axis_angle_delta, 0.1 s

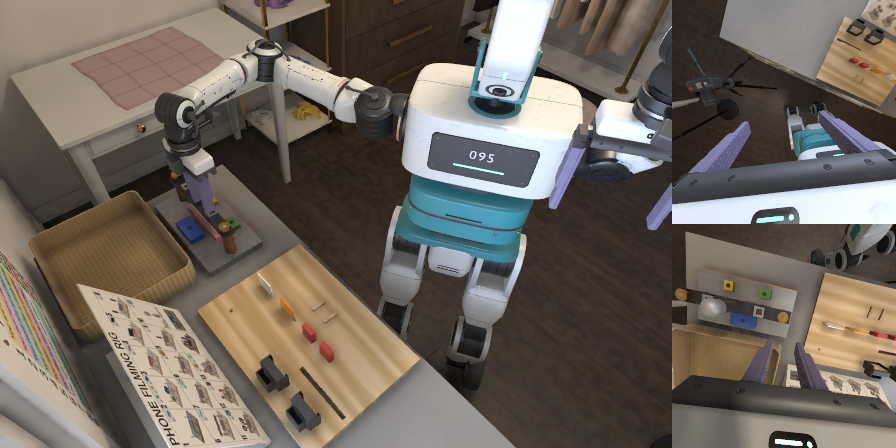R 268 -598 251, 0 0 -100, 46 89 -1, 40. L 325 183 536, 0 0 -100, 0 -100 0, 128. Base. Camera 915 -40 1052, -63 -22 -75, -32 95 -1

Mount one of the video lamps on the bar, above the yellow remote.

right position: 2.8 2.8 -0.9; rotation: 0.00 0.00 1.00 9.0
left position: 0.0 0.0 0.0
base: 0.0 0.0 0.0
